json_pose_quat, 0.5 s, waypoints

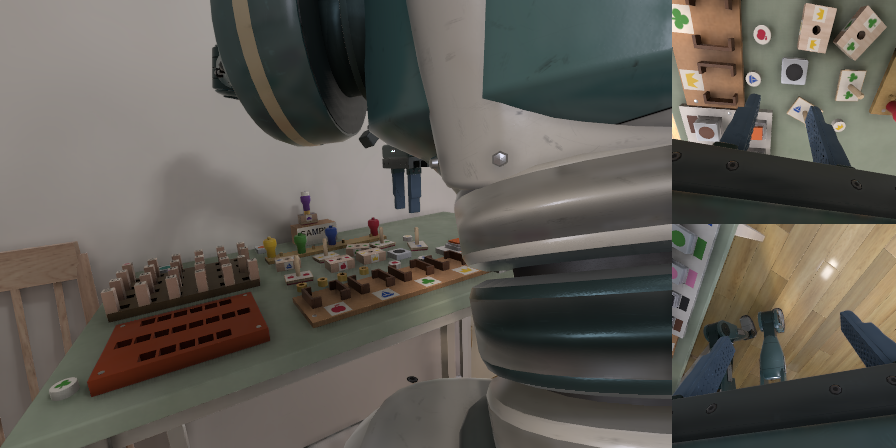R 384 -271 235, 0 0 -100, 0 -100 0, 110. L 389 183 110, 0 1 -100, 79 61 1, 48. Base. Camera -239 80 211, 91 37 -20, 36 -93 -10
{"right": {"position": [0.384, -0.271, 0.235], "rotation": [0.000, -1.000, 0.000, 0.000], "gripper": 0.110}, "left": {"position": [0.389, 0.183, 0.110], "rotation": [0.003, -0.442, -0.897, -0.007], "gripper": 0.048}, "base": [0.000, 0.000, 0.000]}

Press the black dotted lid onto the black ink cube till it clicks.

{"right": {"position": [0.385, -0.270, 0.235]}, "left": {"position": [0.392, 0.203, 0.054], "rotation": [-0.001, -0.372, -0.928, 0.000]}}
